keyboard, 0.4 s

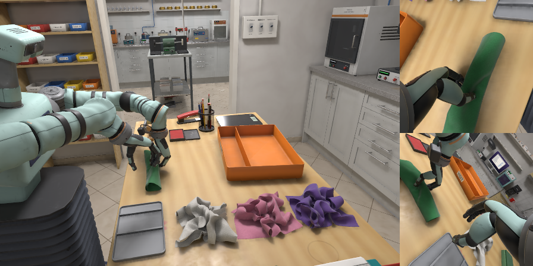R -175 397 659, 0 100 0, 89 0 46, 44, tips 13 11 104, 18 68 106, 3 68 105. L -189 514 850, -57 82 7, -79 -57 23, 2, tips 15 -32 104, 18 -49 104, 4 -44 106. Base. Camera 1448, -1 41 91, 100 3 0

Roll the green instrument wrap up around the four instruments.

L> d1 x2
